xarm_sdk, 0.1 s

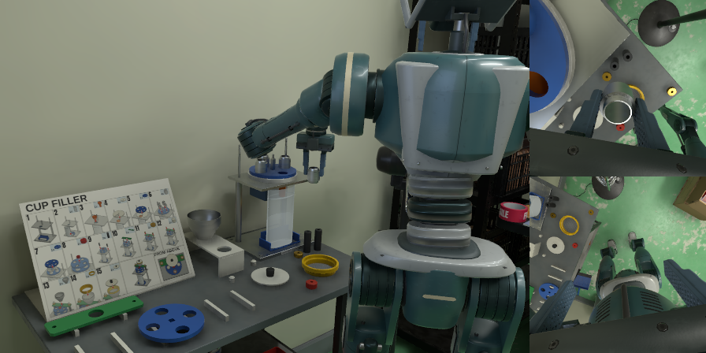R 288 -12 674, 0 0 -100, 0 -100 0, 110. L 474 315 275, 0 0 -100, -14 -99 0, 39. Base. Camera -1115 185 705, 95 17 -27, 19 -98 3
right.set_servo_cartesian([287.9, -11.9, 673.6, -180.0, 0.0, 0.0])
right.set_gripper_position(850)
left.set_servo_cartesian([474.1, 314.7, 274.9, 179.9, -0.1, -8.3])
left.set_gripper_position(303)
base.move(0.0, 0.0, 0.0)

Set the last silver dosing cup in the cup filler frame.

right.set_servo_cartesian([287.9, -11.9, 673.7, -180.0, 0.0, 0.0])
left.set_servo_cartesian([478.6, 358.7, 317.9, 179.9, -0.1, 0.2])
left.set_gripper_position(261)
base.move(0.1, 0.0, 0.0)
